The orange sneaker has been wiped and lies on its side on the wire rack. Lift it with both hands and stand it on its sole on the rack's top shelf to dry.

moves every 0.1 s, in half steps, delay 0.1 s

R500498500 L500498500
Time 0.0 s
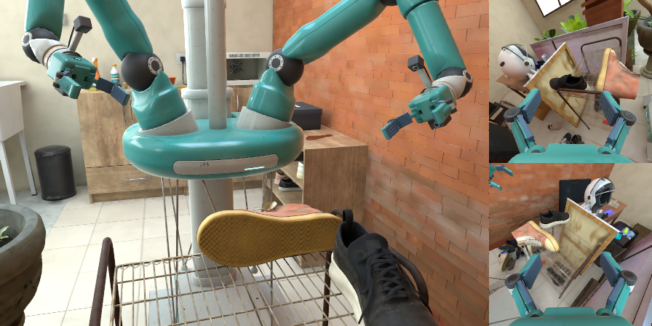C516 R436519429572540443447477418096e400435500 L578536432433528431444542572096e591462509

R504502498496496502500 L496504504496500498500
R511510493491490505500 L491514511491500495500
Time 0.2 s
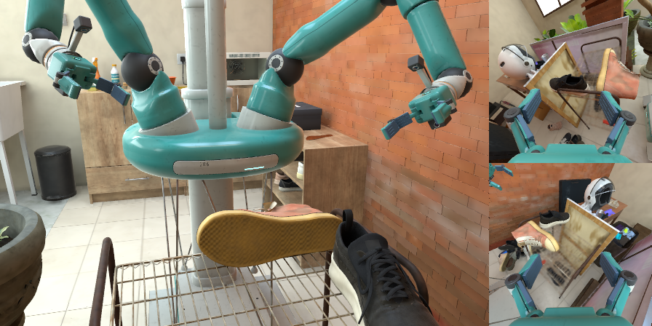C516 R436520429572539443448476418096e399435499 L578536433433528431445543571096e591463509

R521520490485482506500 L484528520485500490500
R528528485479476509500 L479538527478502486500
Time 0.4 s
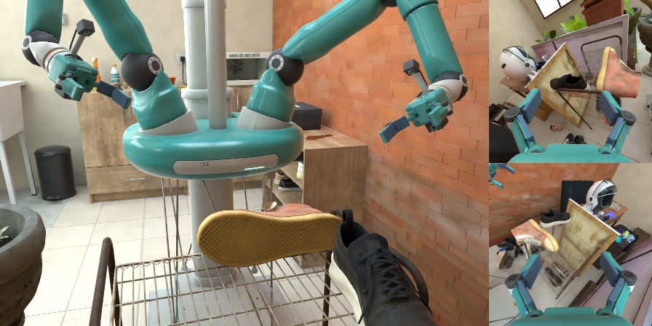C516 R438522427575538445454471416096e398437495 L576539435434526430446549569096e592464509

R532534484475474509500 L477544529476502487500
R537536486473474509500 L475546529476502487500
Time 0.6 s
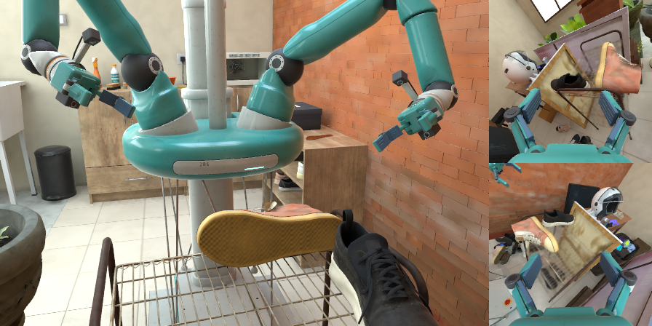C516 R442526426579536450463462415096e395441488 L574544438435523428449557564096e594467509

R541538489473476507500 L473546529474502485500
R543540491470478505500 L473546529474502485500
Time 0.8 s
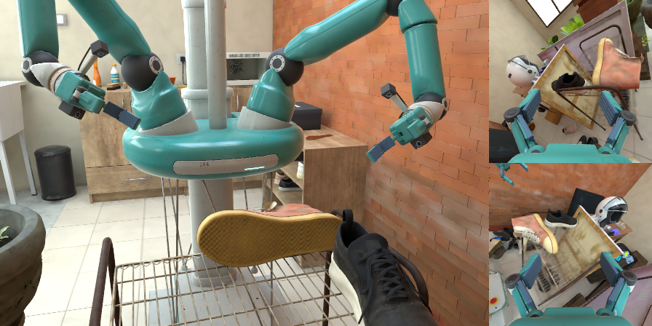C516 R446530424582533454472452417096e393445480 L571549441436520426453566559096e597471509

R545542493468478506500 L473546529476500485500
R548546496468480506500 L471546528476500485500
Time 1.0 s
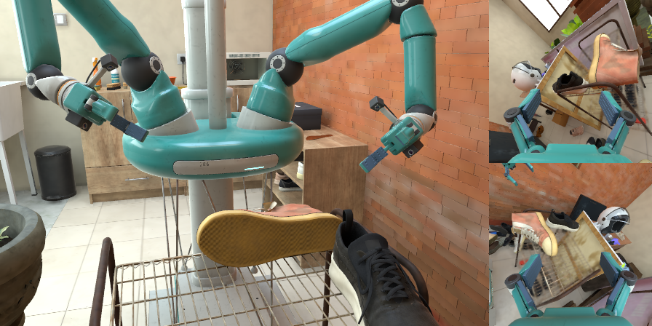C516 R451535423585530457480442421096e392450472 L568554444437517425457574552096e599476509

R550548500466482504500 L471546528476502485500
R553550502464482502500 L471546526476502485500
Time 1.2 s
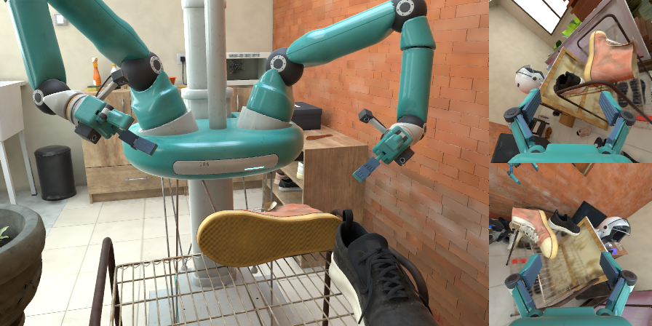C516 R456540423588526459486433427096e392457464 L565560447437513423462580546096e602482508

R555552506464484502500 L471544524474502485500
R557554509464486502500 L470542522474502485500
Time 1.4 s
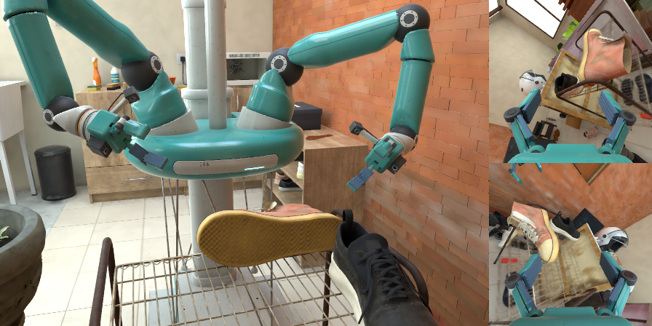C516 R462546423590521462491423436096e393465456 L562565449437510423466586538096e604488508

R560554513464488502500 L470542522476502485500
R558556517464490502500 L468542520476502485500
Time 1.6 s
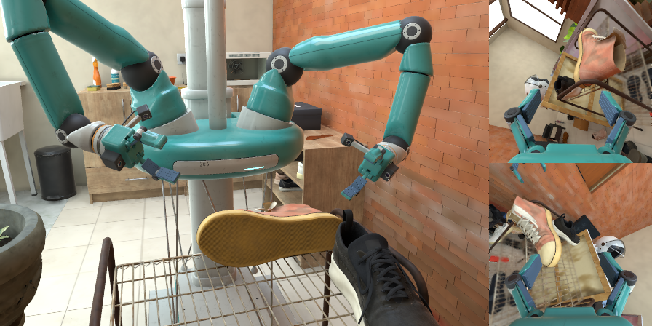C516 R471554425592516464495414450096e395474449 L558571452437505422473592528096e606495508

R559558521462492502500 L466540516476502485500
R561560525462494502500 L465540514476500485500
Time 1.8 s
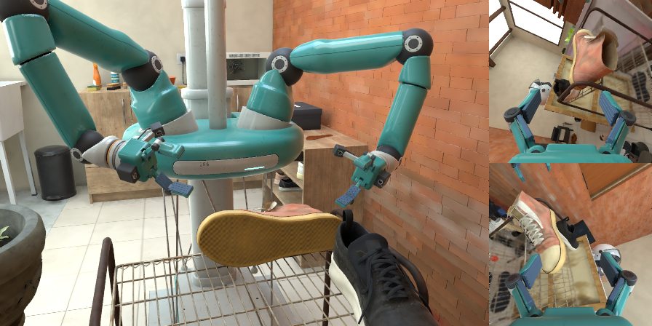C516 R475559427593512465496409459096e398484442 L555574453437502422477595521096e607503507

R562562529462494502500 L465538512476500485500
R560564533462494502500 L465536510474502485500
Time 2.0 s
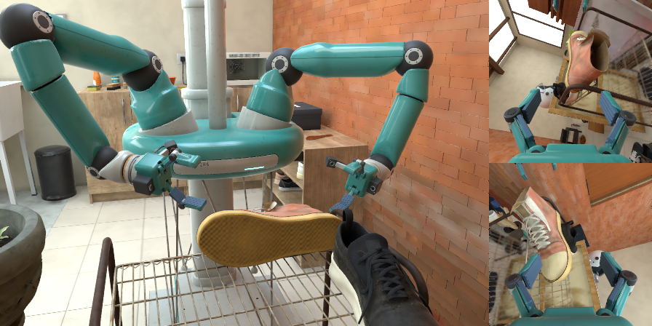C516 R482566430593508465498404472096e402495437 L551578454438499422483598513096e607510507

R559564537460496503500 L462534506474502485500
R559564539460498503500 L462532502476500485500
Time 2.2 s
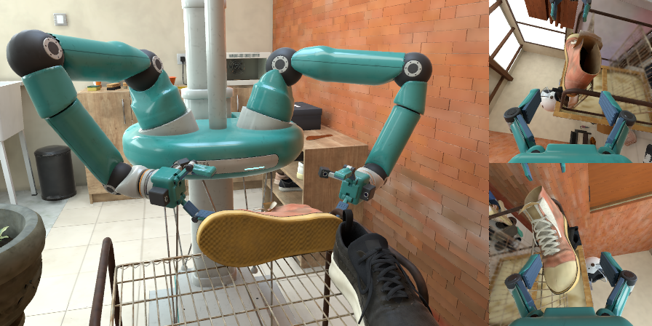C516 R489573433594503466499401486096e407507434 L547582455437495423488599503096e607517506

R553558538464500502500 L466526498478500486500
R545550537470500503500 L470522498480502488500
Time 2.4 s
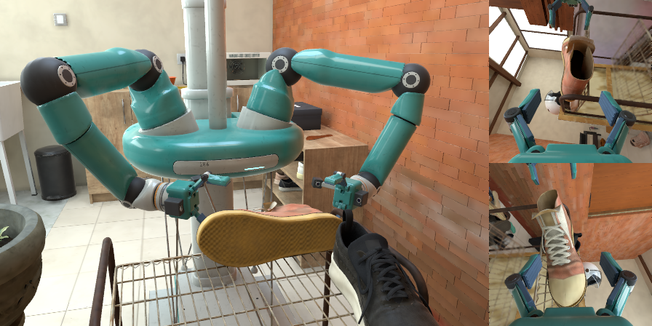C516 R495580437594499466499400500096e413518432 L544586455437492423493600495096e605523504

R534540530476500503500 L473516497485502490500
R525528523482500502500 L480510498489500493500
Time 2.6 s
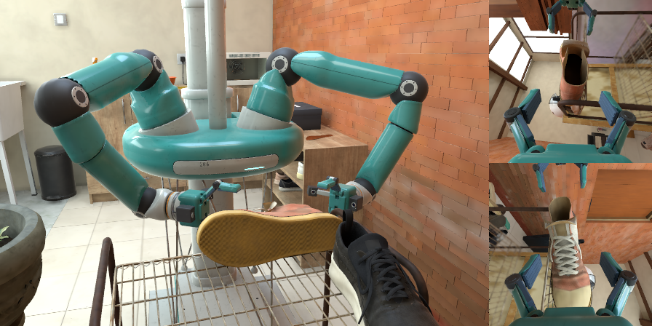C516 R498584441594497466500400510096e416526433 L541588454436489424497599488096e604527503

R514516514490500501500 L490504497493500495500
L496500498498500498500
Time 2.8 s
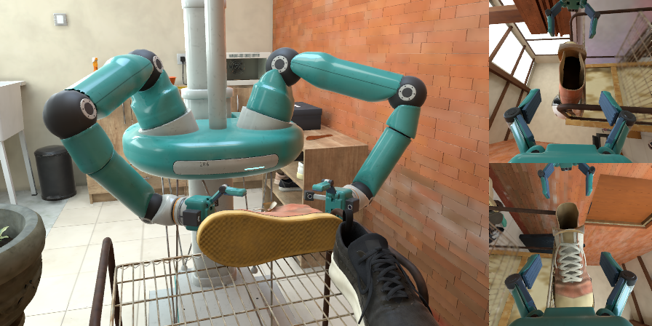C516 R500587443594496466500401514096e418529433 L539589454435488425499599485096e603528502

R500498502
hold
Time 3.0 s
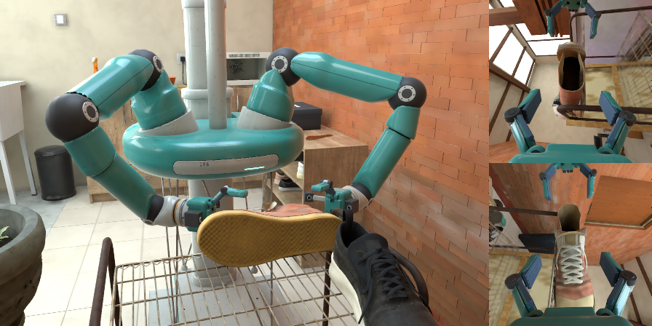C516 R500587443594496466500401514096e418529433 L539589454435488424499599485096e603528502

L500498502
hold
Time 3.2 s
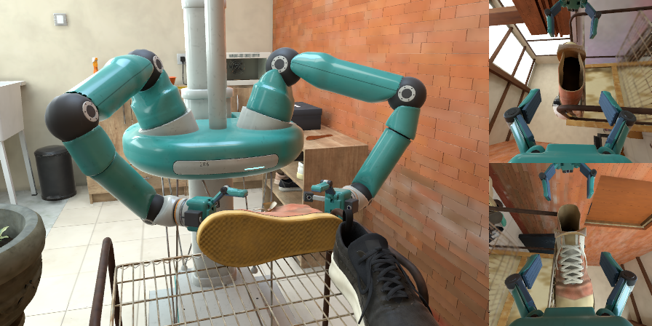C516 R500587443594496466500401514096e418529433 L539589454435488424499599486096e603528502

hold
R500496500 L500496502
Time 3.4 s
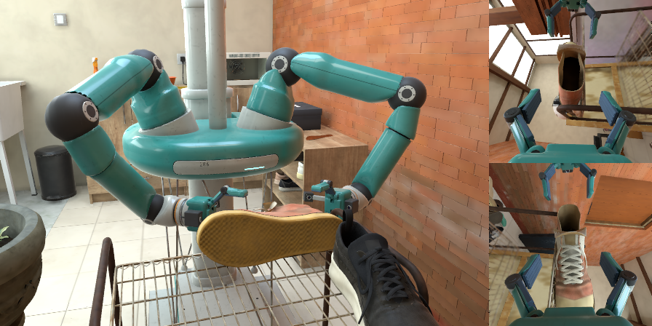C516 R500587443594496467500401514096e418529433 L539589454436489424499599486096e603528502

hold
hold
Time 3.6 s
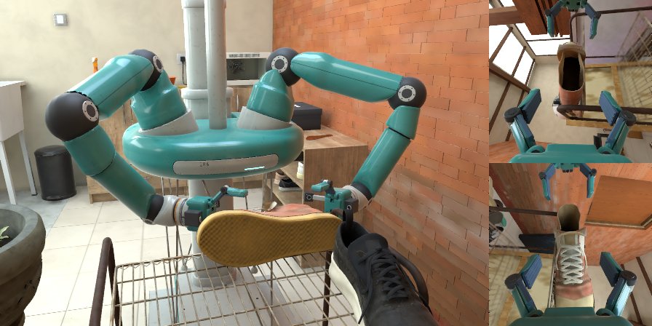C516 R500586443594496467500401514096e418529433 L539589454436489424499599486096e604528502

R502496500 L498496498
R515496494 L488494487
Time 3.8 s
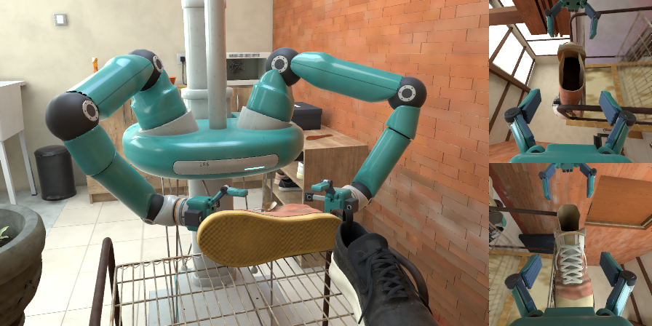C516 R500586442594496467500401514096e419529433 L539588454436489424499599486096e603528502

R529496489 L479494474
R538498483 L472494467
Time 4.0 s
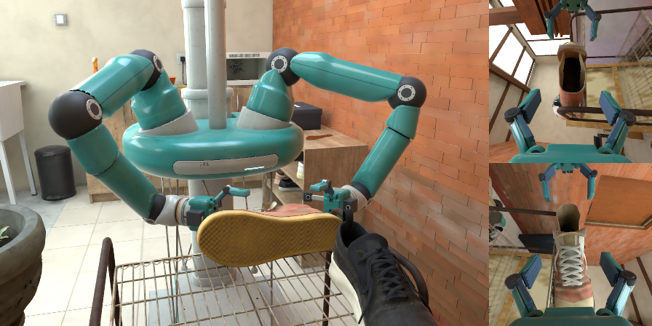C516 R504586441594496467500401514096e423528432 L537588451435488425499599486096e602528499

R540496483 L470492465
R539496485 L470492467
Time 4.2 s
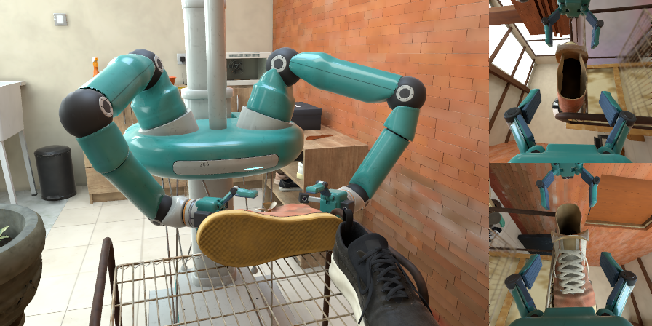C516 R508586439594496467500401514096e429527431 L534587447435488425499599486096e600528494

R533496488 L474494471
R525496491 L481494478
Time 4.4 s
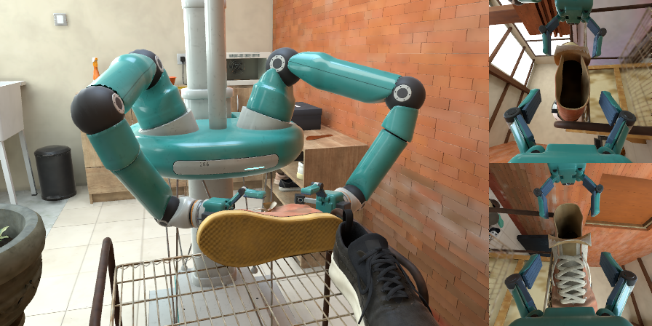C516 R512586437594496467500401514096e434525431 L530587443435488425499599486096e597527490

R518496496498500500500 L486494487
R510498499 L493496495
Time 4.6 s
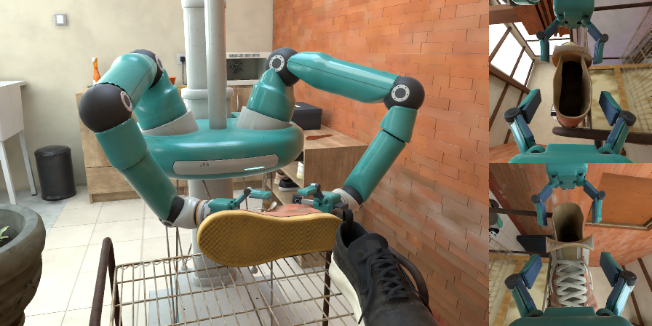C516 R514586437594496467500401514096e436525431 L530587442435489425499599486096e596527488

hold
hold
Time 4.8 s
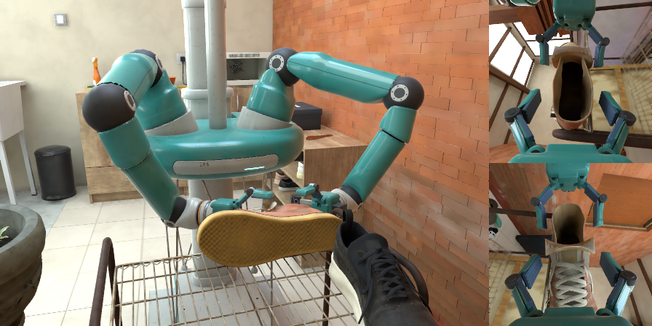C516 R514586437594495467500401515096e437525431 L529587442435488425499599486096e596527488

R498498500500500500460 L500498500500498500460
R498498500500500500460 L500498500500498500460
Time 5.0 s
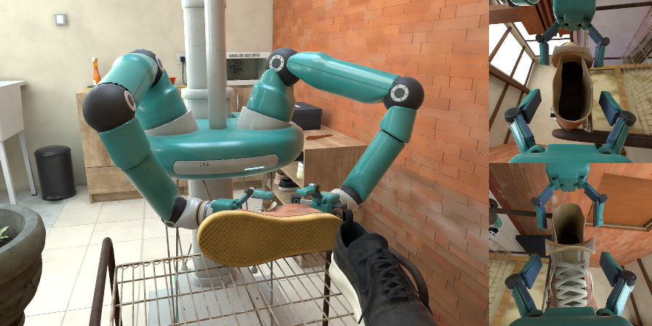C516 R514586437594495467500401515096e437525431 L529587442436489424499599486094e596527488

R500498500500500500460 L500498502500500500460
R500496500500500500460 L500498502500500500460
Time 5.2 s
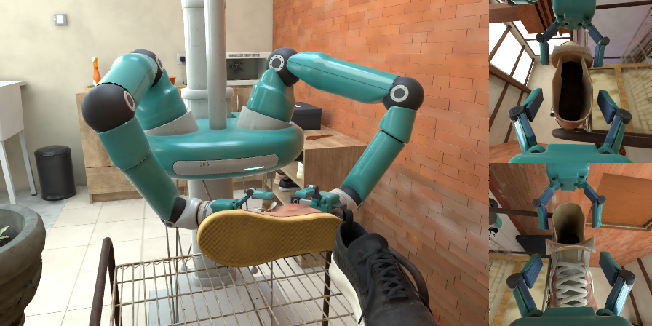C516 R514586437594495467500401515085e437525431 L529587442436488424499599486079e596527488

R500496502500500500460 L500498500500500500460
R500498502500500500460 L498496500500500500460
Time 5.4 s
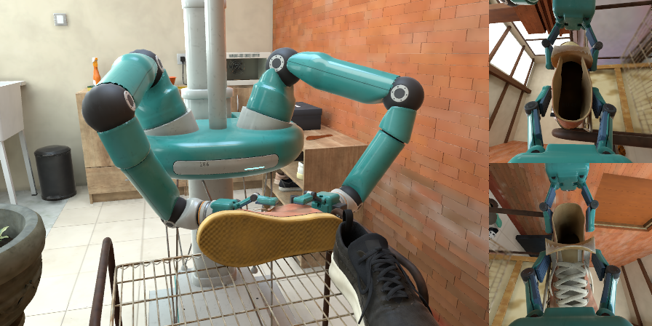C516 R514586437594495467500401515065e437525431 L529587442436489424499599486061e596527488

R500500502500500502490 L498496500500500500490
R500500502500500502490 L498496500500500500490
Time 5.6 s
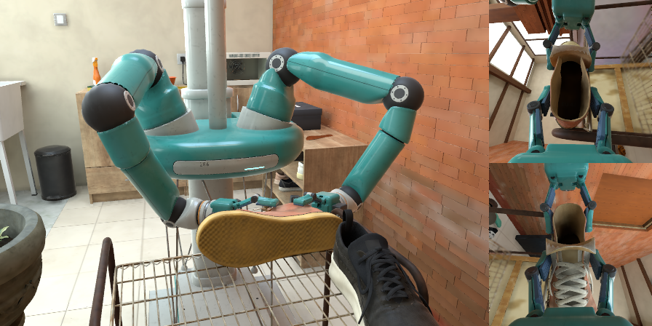C516 R514586437594495467500401515065e437525431 L529587442436489424499599486061e596527488

R500500502500500502490 L498496500500500500490
hold
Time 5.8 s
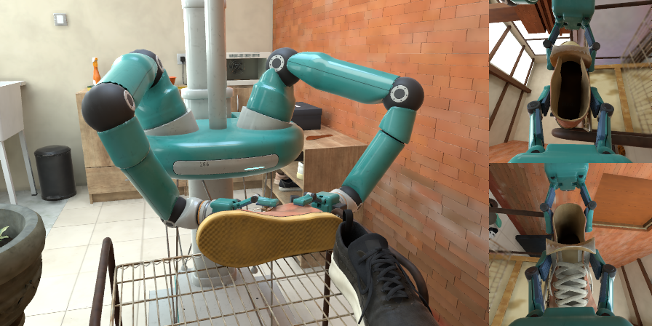C516 R514586437594495467500401515065e437525431 L529587442436488424499599486061e596527488

hold
hold
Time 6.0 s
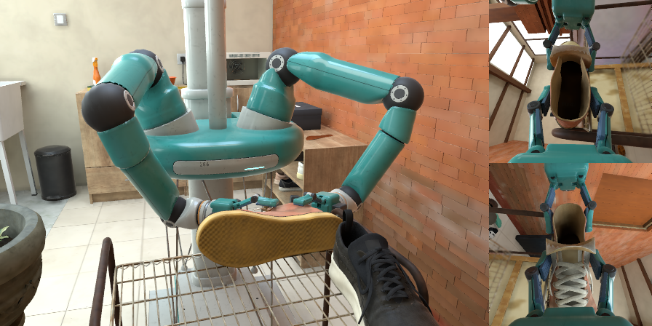C516 R514586437594495467500401515065e437525431 L529587442436488424499599486061e596527488

hold
R494490499 L492486499
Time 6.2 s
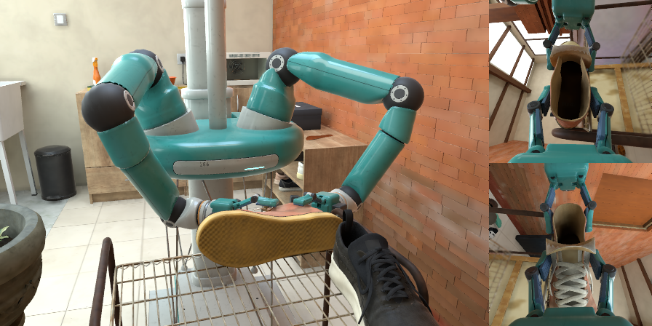C516 R514586437594495467500401515065e437525431 L529587442436488424499599486061e596527488

R486478498502500502500 L485474496502502500500
R477462493506500503500 L477458493506502501500
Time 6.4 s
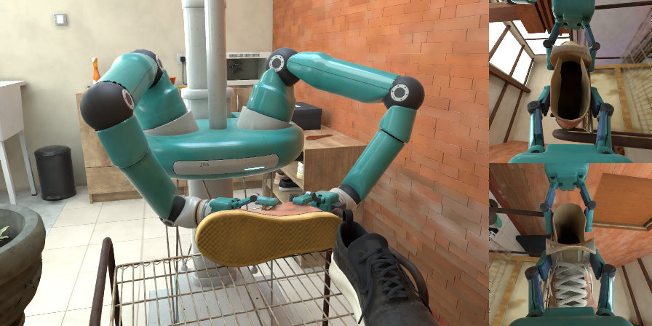C516 R513584436594496467500401513065e435523431 L528585441436490424499599487061e595525487

R475452489513500507500 L473448491512500503500
R472444485521500510500 L470440487521500506500
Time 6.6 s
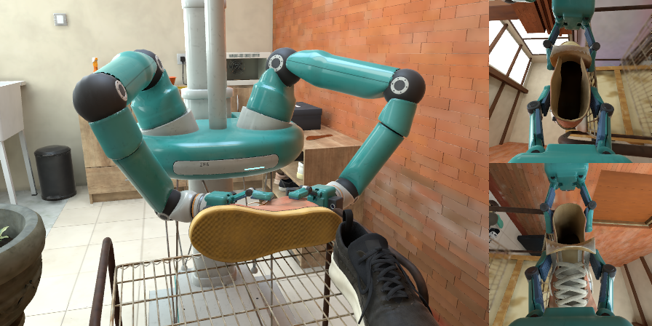C516 R510579435594498467501400508065e432516430 L525580440437493423498600492061e594519484

R472444483529500511500 L470440483529502509500
R476448483534500512500 L474442483533502510500
